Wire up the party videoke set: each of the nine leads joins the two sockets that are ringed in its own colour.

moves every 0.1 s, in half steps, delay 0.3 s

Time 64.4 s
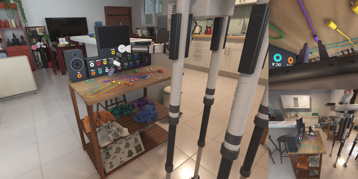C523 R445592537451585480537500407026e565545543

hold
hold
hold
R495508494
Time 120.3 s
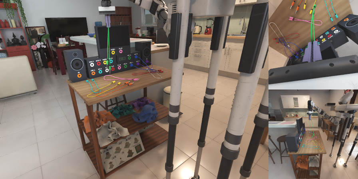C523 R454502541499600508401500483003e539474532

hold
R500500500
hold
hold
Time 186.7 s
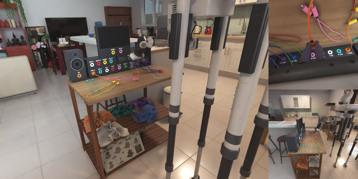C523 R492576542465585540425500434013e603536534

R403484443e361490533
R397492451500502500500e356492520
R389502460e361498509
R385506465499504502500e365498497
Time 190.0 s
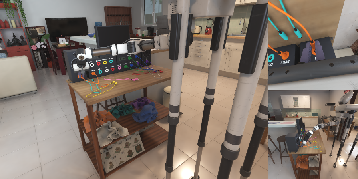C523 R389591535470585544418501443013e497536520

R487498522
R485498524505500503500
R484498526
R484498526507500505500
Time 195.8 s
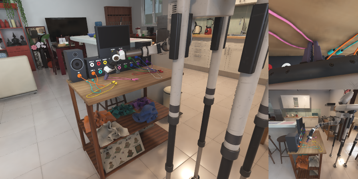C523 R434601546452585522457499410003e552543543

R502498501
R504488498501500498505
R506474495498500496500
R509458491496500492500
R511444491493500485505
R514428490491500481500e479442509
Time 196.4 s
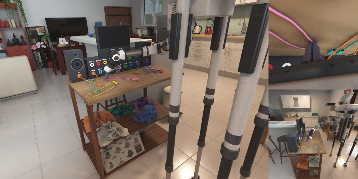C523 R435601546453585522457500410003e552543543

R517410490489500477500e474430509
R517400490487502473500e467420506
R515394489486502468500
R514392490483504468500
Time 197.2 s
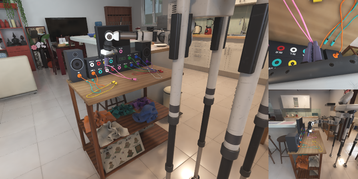C523 R441569543479597510456500410003e542520545

R501430498496532492500
R498436499498538496500
R498438499498540499500
R497440498500540500500
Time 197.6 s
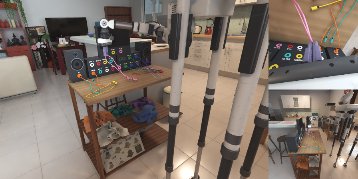C523 R442551542493600505445500417003e536508543

R498442499502540501500e491462489
R498442499500540500500e488458486
R497440500500540500500
R496440499499540502500
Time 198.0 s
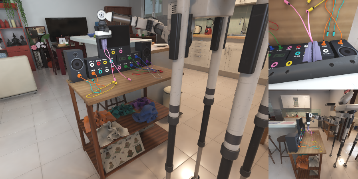C523 R442538541496600505424500434003e532502541

R496442499500540500500
R497444500500538500500
R497448500500536500500
R497456500500530500500e490468483
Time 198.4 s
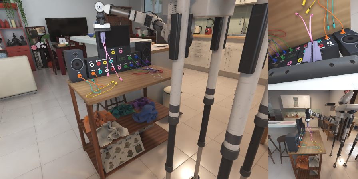C523 R442528541497600506411500455003e530494538

R497464500500524500500
R497472500500518500500
R500482500500512500500
R500490500500508500500
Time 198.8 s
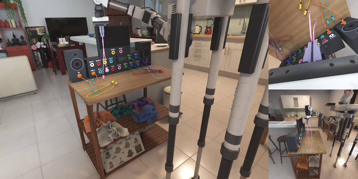C523 R441516541499600507402500482003e526488534

hold
hold
hold
hold
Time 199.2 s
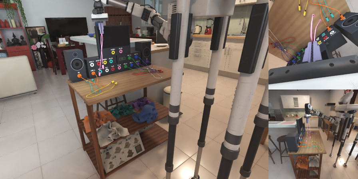C523 R441512541500600507400500492003e525485533

hold
hold
hold
hold
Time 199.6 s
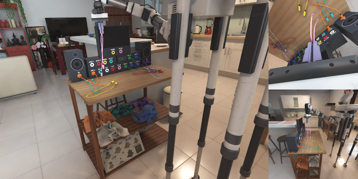C523 R441512541500600507400500492003e525485533

hold
hold
hold
hold
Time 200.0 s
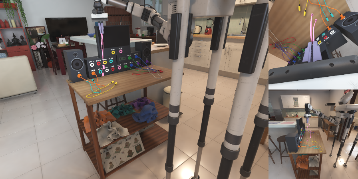C523 R441512541500600507400500492003e525485533

hold
hold
hold
hold
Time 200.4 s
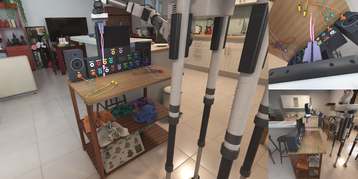C523 R441512541500600507400500492003e525485533

hold
hold
hold
hold
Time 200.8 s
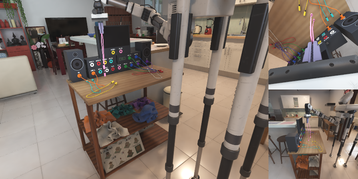C523 R441512541500600507400500492003e525485533

hold
hold
hold
hold
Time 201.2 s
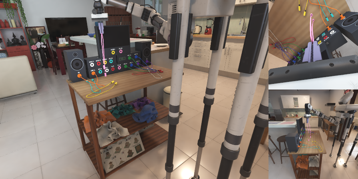C523 R441512541500600507400500492003e525485533

hold
hold
hold
R502500501500502500500
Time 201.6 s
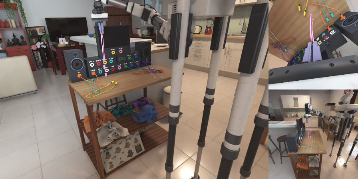C523 R441512541500600507400500492003e525485533

R503502502499506502500
R505504506497510500500
R509506509494516501500
R512506511493522500500
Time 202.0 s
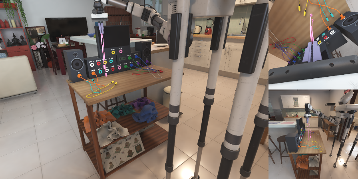C523 R441512541500600507400500493003e525485533

R513508512492528501500
R516510516489532502500
R517514517489536502500
R519514518488538503500e522510513
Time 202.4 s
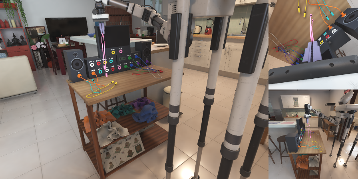C523 R442513543500600505400500501003e526486534

R522514518488538503500e530508514
R529516518489536505500
R536522518490534503500
R549530518494528501500
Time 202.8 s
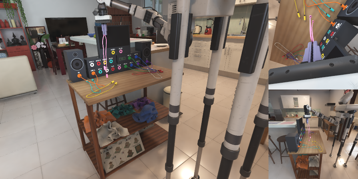C523 R446515546499600497404500527003e530489536

R559536517497522500500
R570542516501516498500e582518519
R581546514502510497500
R592552512505506496500
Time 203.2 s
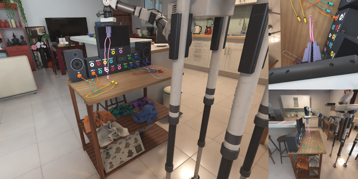C523 R453520550495600491413500549003e539492540

R600558512506502495500
R600564512509500494500e603508497
R598566511507500493500e600492488
R598568511507500493500e595498484
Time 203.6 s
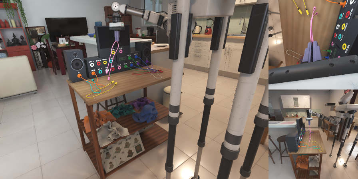C523 R469529552496600494417500556003e557496544

R595574509507500493500
R591580511509500494500
R586584510510500493500
R583584510510500493500e571528480
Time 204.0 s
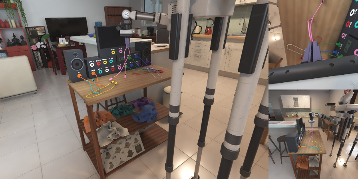C523 R489542554500600500417500556003e577498542

R580586508507500493500e565526478
R577586509507500493500
R576584507507500493500
R576582507509500494500
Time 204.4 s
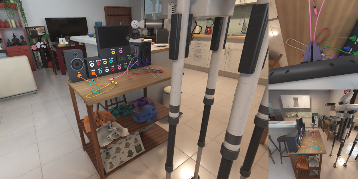C523 R506559556504600507417499556003e593504539

R576580507509500494500e555546471
R573576508509500494500
R567572509509500494500
R560562506507500493500
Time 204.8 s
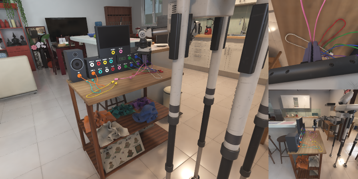C523 R521576558508599512417500556003e605511533

R554554504506500495500
R542544503505500496500
R535536503505500496500e519506484
R524524505
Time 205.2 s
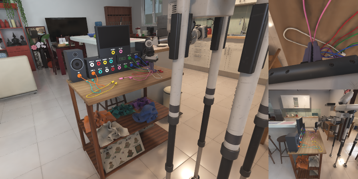C523 R535590559512598518417500556003e615518527

R515516503
R507508500
hold
hold
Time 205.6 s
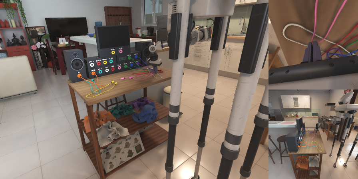C523 R542598560514597521417500556003e619520524

hold
R500500500501500498523
hold
hold
hold
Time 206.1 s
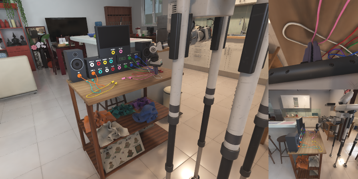C523 R543599560514597521417500556003e619521523

hold
hold
R500496500
R500492500
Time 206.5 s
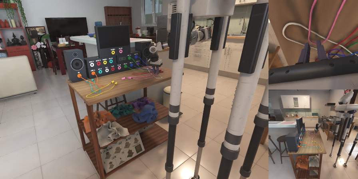C523 R543599560515596522417500556026e619521524

R497486498
R493480495500496500500
R487474491500492500500
R481470489501486498500
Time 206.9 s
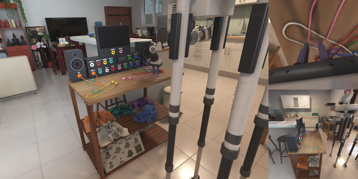C523 R543598560515597522417500556026e619520524

R474468489503478500500
R469470488504470498500e486474510
R463472486504466498500e485474511
R460476487504462498500e485476511
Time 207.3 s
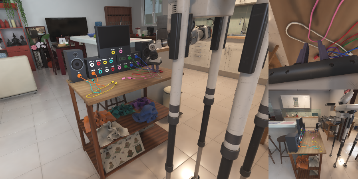C523 R541594559514596522415500553026e619518524

R459482485504460498500
R458486487506460499500
R456490486506460499500
R457494489504460501500
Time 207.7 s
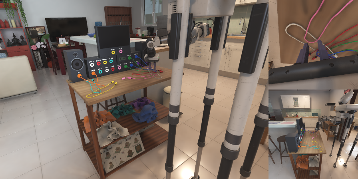C523 R534587556509596528405500531026e616513526

R455496487504458501500
R455498487504458501500e486492510
R455500487506460499500e483490513
R455500487504460501500e483492510
